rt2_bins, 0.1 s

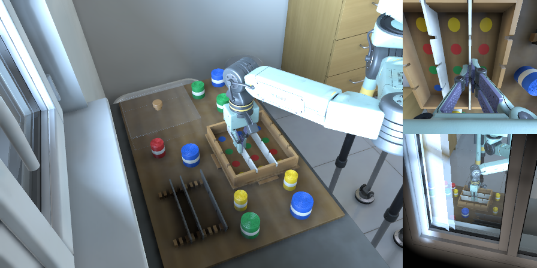R 637 -68 57, 0 0 -100, 100 -5 0, 3. Base. Camera 950 540 781, -22 -68 -70, -93 37 -7

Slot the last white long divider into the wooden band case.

0 128 128 127 128 128 128 255 128 128 128
